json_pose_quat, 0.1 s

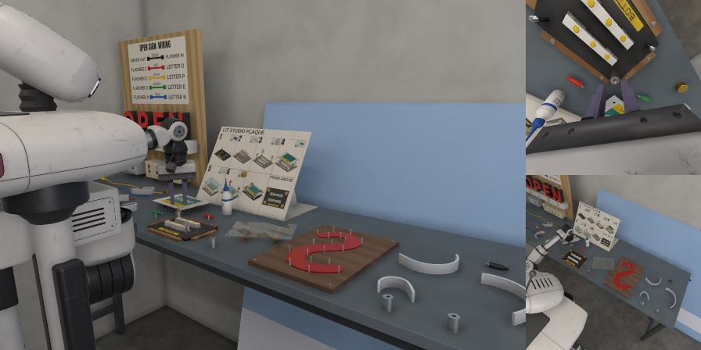R 661 313 73, 8 10 -99, -83 56 -1, 27. Base. Camera -92 -704 406, 73 65 -21, 66 -75 -2
{"arm": {"position": [0.661, 0.313, 0.073], "rotation": [0.058, -0.470, 0.880, 0.027], "gripper": 0.027}, "base": [0.000, 0.000, 0.000]}

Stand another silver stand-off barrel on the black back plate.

{"arm": {"position": [0.657, 0.267, 0.096], "rotation": [0.055, -0.481, 0.875, 0.027], "gripper": 0.042}}
